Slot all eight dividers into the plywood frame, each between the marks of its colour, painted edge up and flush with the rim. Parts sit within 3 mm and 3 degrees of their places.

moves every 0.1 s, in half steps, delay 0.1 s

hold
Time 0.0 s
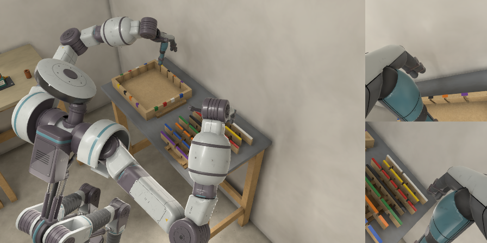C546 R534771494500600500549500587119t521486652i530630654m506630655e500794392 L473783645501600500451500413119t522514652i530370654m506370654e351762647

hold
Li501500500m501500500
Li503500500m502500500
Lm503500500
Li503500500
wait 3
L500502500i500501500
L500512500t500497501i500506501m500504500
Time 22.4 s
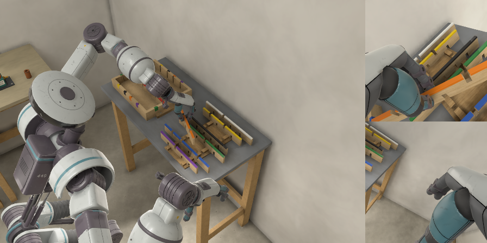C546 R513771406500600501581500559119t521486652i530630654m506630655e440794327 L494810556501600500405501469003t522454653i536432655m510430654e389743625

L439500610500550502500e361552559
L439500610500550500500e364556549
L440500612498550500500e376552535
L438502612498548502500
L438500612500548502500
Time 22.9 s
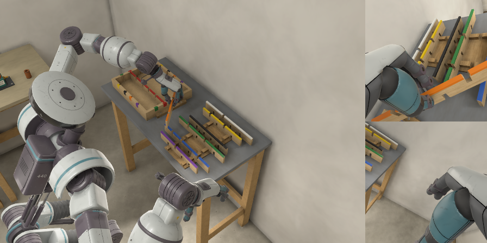C546 R512770406500600501581500559119t521486652i530630654m506630655e441794327 L478810585501600501401501515003t522454653i536432655m510430654e353756641

L439500610500550502500e417550512
L440500612500550502500e434538506
L440502612500550502500e450536503
L440504612500548502500e464536503
L441502608500548502500t505469487e474528502
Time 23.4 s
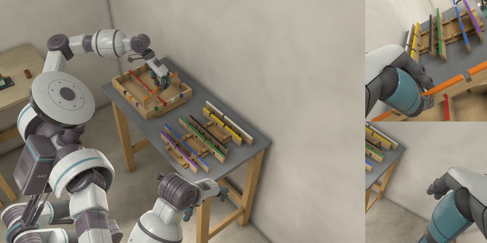C546 R512771406500600501581500559119t521486652i530630654m506630655e441794327 L462810615502600502418500557003t522454653i536432655m510430654e332768644

L449508594500542502500e490514501
L459516575500534502500
L473520550500524502500
L486522528501514504500
L496516511
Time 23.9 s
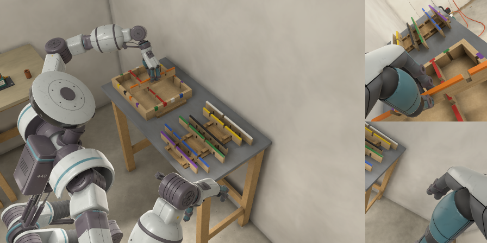C546 R513771406500600500581500559119t521486652i530630654m506630655e441794327 L451813636504600502439501579003t522454653i536432655m510430654e327774644

hold
hold
hold
L498502500
L498506502500492498500
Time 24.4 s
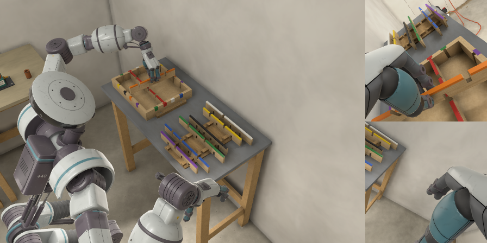C546 R513771406500600500581500559119t521486652i530630654m506630655e441794327 L451815636502600502440500580003t522454653i536432655m510430654e328775644

L499510504497484494500
hold
L500504500500496498500
L502506500
L500510500
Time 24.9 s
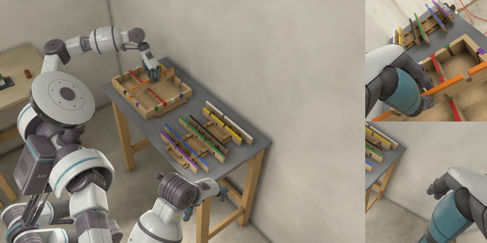C546 R512770406500600500581500559119t521486652i530630654m506630655e441794327 L451816637505600501434502575003t522454653i536432655m510430654e325776644

L500512500
L498512500
L498508498t506469487m497515492
L498504498
L500506498498500502500
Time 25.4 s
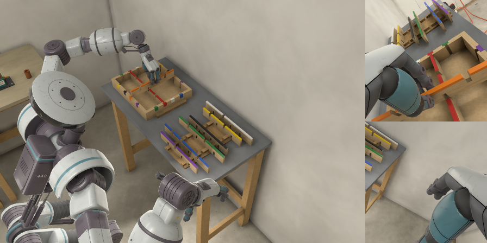C546 R513771406500600500581500559119t521486652i530630654m506630655e441794327 L450819637504600501434502575003t522454653i536432655m510430654e325777644

L500510500
L502516502498500502500
L500520502498500502500
L500524500498500502500
L500526498
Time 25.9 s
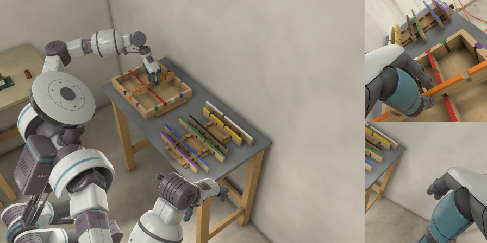C546 R513771406500600500581500559119t521486652i530630654m506630655e441794327 L450823637502600500434502575003t522454653i536432655m509430654e326778644

L500528500
L498528498
L498524498
L500516500
L498512498
